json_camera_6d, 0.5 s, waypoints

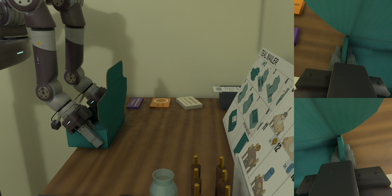R -154 137 873, 67 73 13, -17 31 -93, 13. L -120 70 1072, 69 70 19, -16 41 -90, 17. Base. Camera 1225, -4 -95 -31
{"right": {"position": [-0.154, 0.137, 0.873], "rotation": [0.723, -0.606, -0.333, -0.167, 0.314, -0.935], "gripper": 0.013}, "left": {"position": [-0.120, 0.070, 1.072], "rotation": [0.705, -0.588, -0.396, -0.162, 0.410, -0.898], "gripper": 0.017}, "base": [0.000, 0.000, 0.000]}

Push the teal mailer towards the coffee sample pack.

{"right": {"position": [-0.151, 0.136, 0.874], "rotation": [0.707, -0.624, -0.331, -0.159, 0.317, -0.935], "gripper": 0.006}, "left": {"position": [-0.120, 0.071, 1.067], "rotation": [0.703, -0.622, -0.346, -0.163, 0.332, -0.929], "gripper": 0.006}, "base": [0.000, 0.000, 0.000]}
